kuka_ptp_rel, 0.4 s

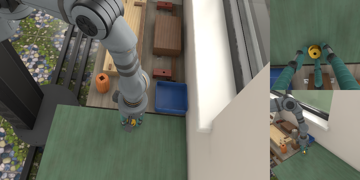R joints 20 3 74 90 -4 18 -158, 564 -205 18, 1 0 -100, -77 -64 -1, 46. Torso joints 864. Base. Camera 564 -538 872, 0 49 -87, 99 9 5

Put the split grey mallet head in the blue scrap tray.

PTP_REL {A1 0.22, A2 -0.34, A3 -11.06, A4 7.47, A5 -1.17, A6 4.12, A7 -0.29}
